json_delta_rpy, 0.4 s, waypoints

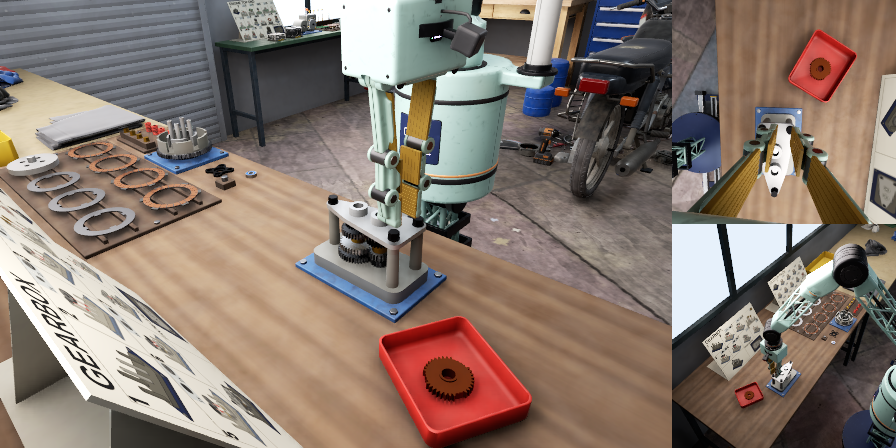R 658 329 974, -1 0 -100, 100 -10 -1, 25. Base. Camera 1080 636 1245, -61 -61 -50, -69 72 -3

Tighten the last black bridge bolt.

{"arm": {"position": {"x": 6.6, "y": 0.6, "z": -2.7}, "rotation": {"roll": 0.3, "pitch": -0.4, "yaw": 38.1}}, "base": {"forward": 0.0, "left": -0.1, "turn_left": 0.0}}
